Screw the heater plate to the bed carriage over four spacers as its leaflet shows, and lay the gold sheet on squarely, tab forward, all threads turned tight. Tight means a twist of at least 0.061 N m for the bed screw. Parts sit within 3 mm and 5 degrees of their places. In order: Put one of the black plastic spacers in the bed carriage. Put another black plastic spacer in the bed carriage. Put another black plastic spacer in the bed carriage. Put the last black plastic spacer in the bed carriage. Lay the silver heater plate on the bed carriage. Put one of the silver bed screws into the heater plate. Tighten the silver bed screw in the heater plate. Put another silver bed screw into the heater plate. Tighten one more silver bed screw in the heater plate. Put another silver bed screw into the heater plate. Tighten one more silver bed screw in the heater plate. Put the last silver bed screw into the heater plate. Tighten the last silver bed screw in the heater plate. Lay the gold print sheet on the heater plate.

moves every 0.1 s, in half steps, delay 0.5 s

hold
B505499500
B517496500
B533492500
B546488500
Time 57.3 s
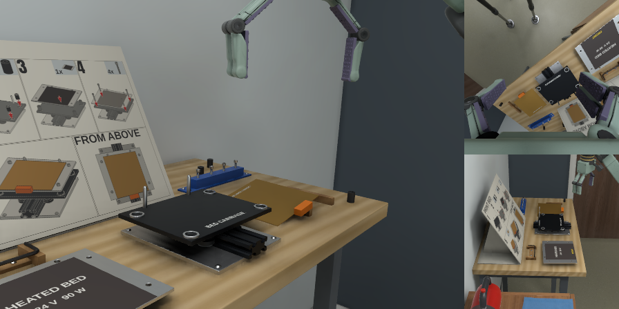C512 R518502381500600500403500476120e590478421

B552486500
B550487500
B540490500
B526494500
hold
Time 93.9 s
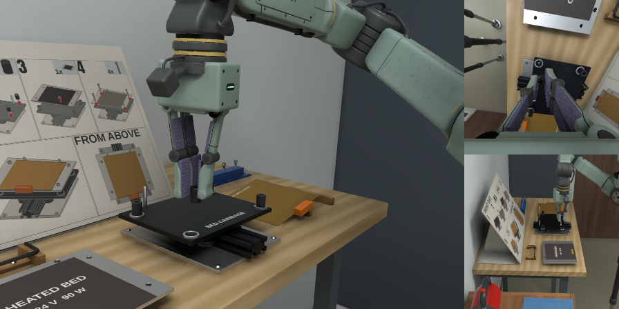C512 R490536385500600500414500551012e553486449

hold
R500500500
hold
hold
R500510502488500508500
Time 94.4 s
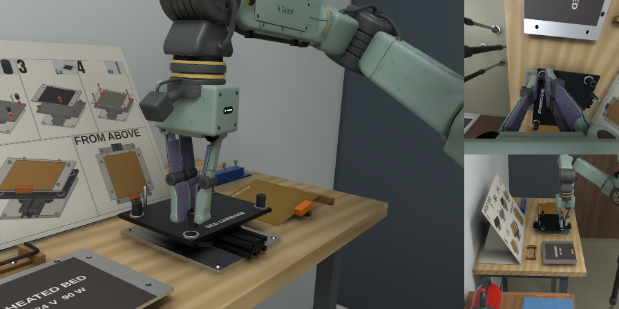C512 R490541384500600500414500552012e553488449

R499516504477500513500
R501514506481500512500
R502510502490500506500
R502506500
R502504502500500498500
R500506502510500494500
R498506500519500488500
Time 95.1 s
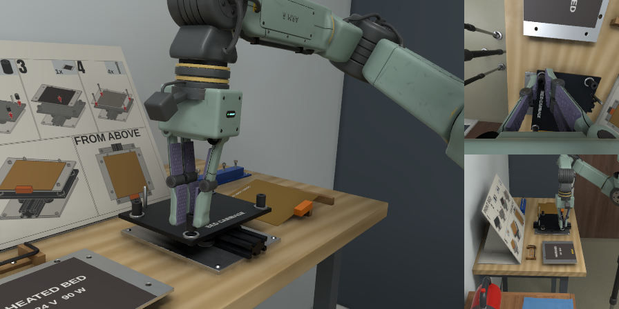C512 R490543385494599490414500552012e559495454

R498508500519500488500
R500508500514500493500
R500508502507500495500
hold
hold
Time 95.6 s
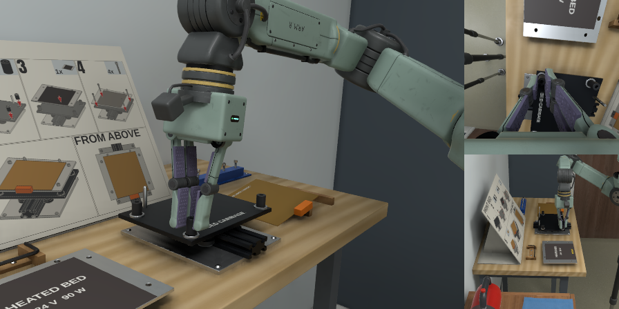C512 R490544385495600492414500552012e556492453

R500506502
R497506503
R499504504
hold
R501504504
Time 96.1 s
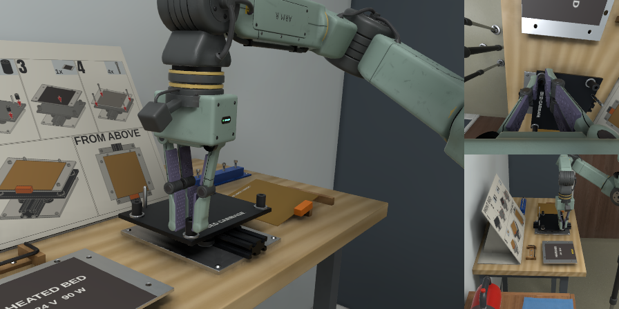C512 R490544384500600500414500551012e552489450

R503504505
R503504503
hold
R502506500
R502506498
R500506498
R498506500
hold
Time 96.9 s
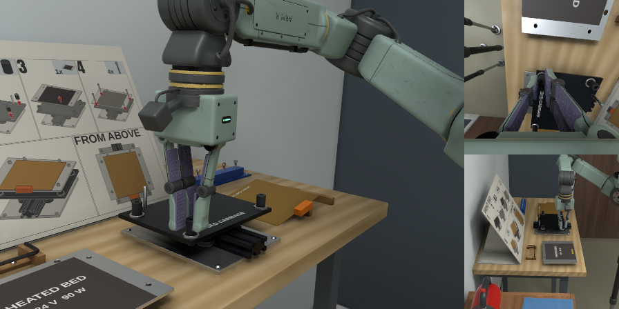C512 R490544385499600500414500552012e553489450

R498504502
R500506502
R502508502
hold
hold
R498506502
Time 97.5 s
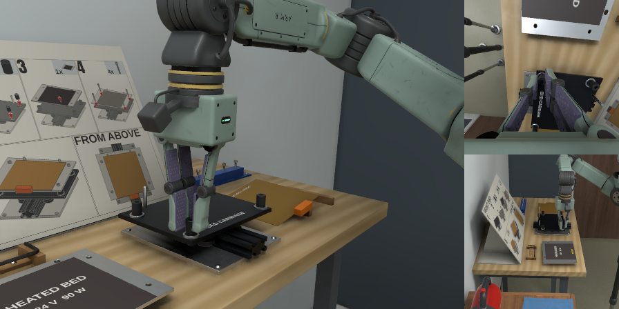C512 R490544384500600500414500552012e552489450

hold
R497504503
R499504506
R501504506
R503504505
R503504503
R504504501
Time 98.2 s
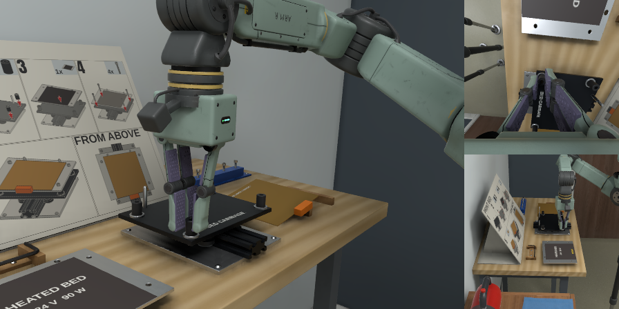C512 R490544384500600500414500551012e552489450

R502504498
R501504496
hold
R498504498
R496504501
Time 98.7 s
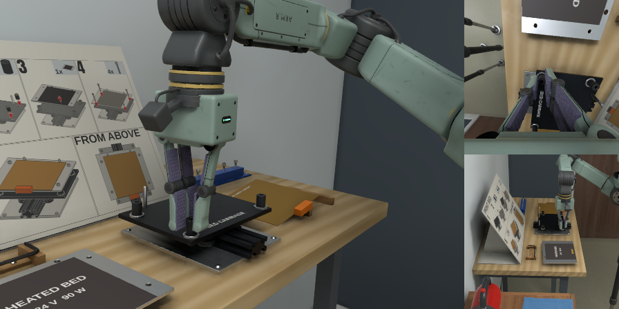C512 R490544385499600500414500551012e553489450

R497504503
R499506504
R501506504
hold
hold
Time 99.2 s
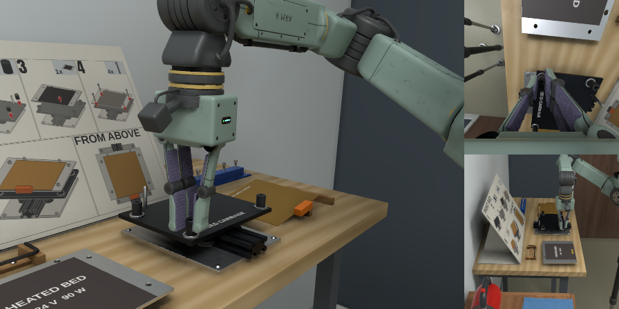C512 R490544384500600500414500552012e552489450

R500504500
R500500498
R498500498
hold
R500500500491500504500
R502502502482500506500
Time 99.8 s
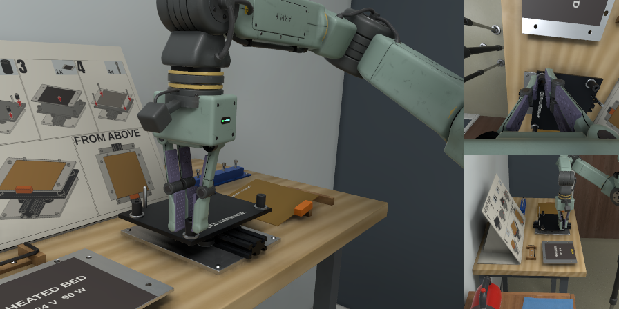C512 R490544384500600500414500551012e552489450

R501504504482500506500
R502504502489500504500
hold
R500502500498500502500
hold
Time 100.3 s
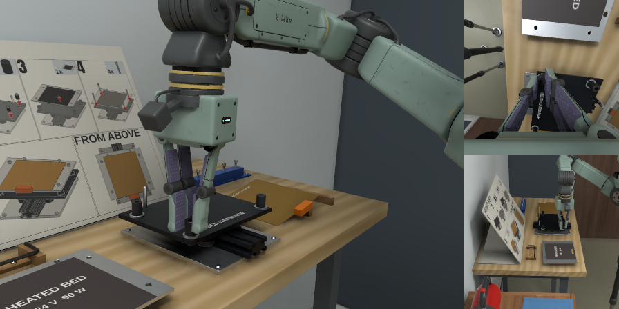C512 R490544384498600494414501552012e555492452

hold
R500502500500502500511
hold
R500500500500500500500
hold
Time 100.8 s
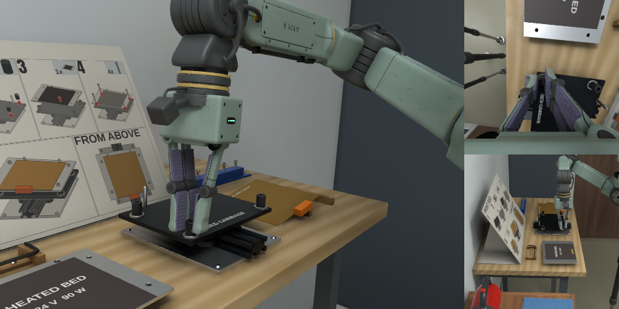C512 R490544385495599488414502551012e557495454

hold
hold
R500480500
R500460500
R500454500
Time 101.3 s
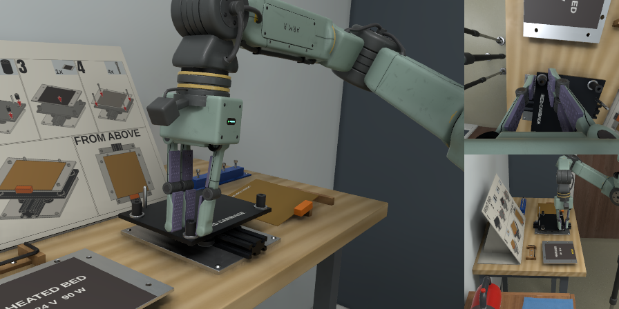C512 R490544385495599488414502552023e557495454

R500462500
R498478500
hold
R500500500
hold
hold
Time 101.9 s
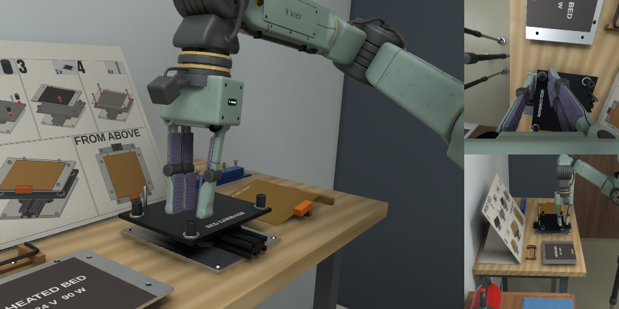C512 R490537385495599488414502552023e558491453

B500497500
B499492500
B498486500
B497481500
B496476500
B495471500
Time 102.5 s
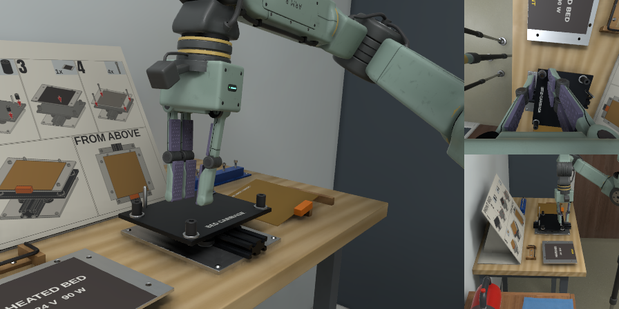C512 R490535385495599488414502552023e558491453

B495467500
B495463500
B495461500
B494459500
B493458500
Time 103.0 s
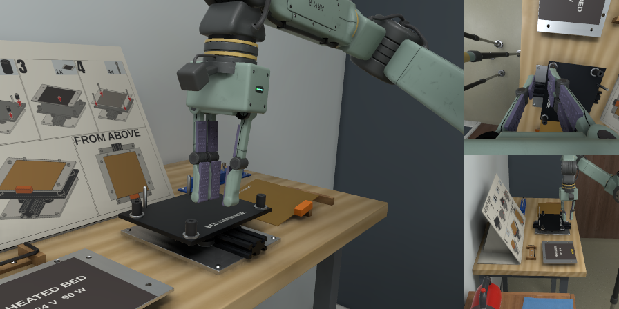C512 R501535386495599488414502552023e569491454

B493457499
B494457499
B494458500
B494460500
B494463500
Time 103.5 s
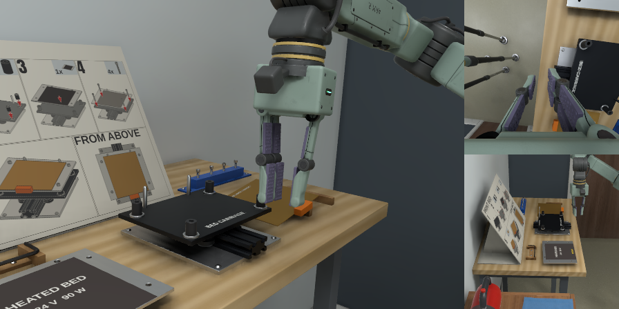C512 R522535388495599488414502552023e590491456

B495466500
B496470500
B496475500
B497479500
B498484500
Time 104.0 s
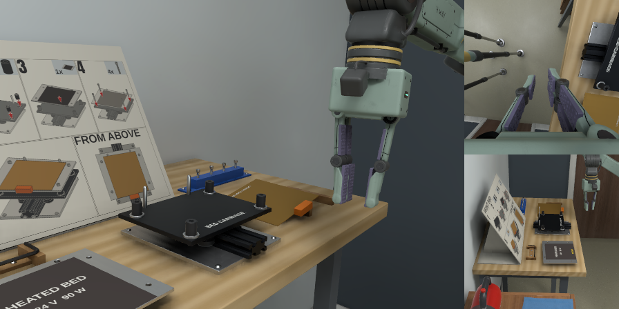C512 R545535390495599488415502552023e612491458

B499490500
hold
hold
hold
hold
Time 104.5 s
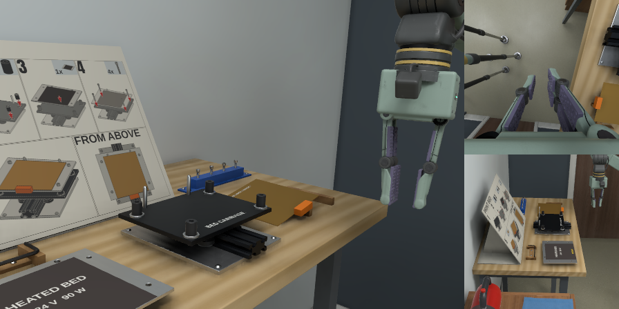C512 R558535391495599488415502552023e625491459

hold
R495474497502500502527
R484452488505500507500
R456464468516502520500e454482474
R425494449526504532500e418500462
R409512438530506539500e404502451
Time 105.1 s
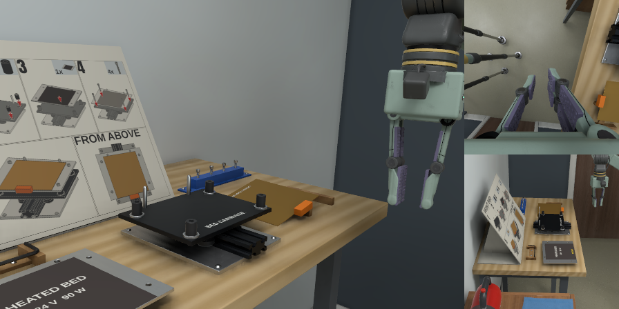C512 R558535391495599488415502552023e626491459

R406514435532506542500e398504439
R410510436530504541500e408496431
R408512435530504543500e410502423
R408512433532504544500e416496414
R408512433532504544500e423486402
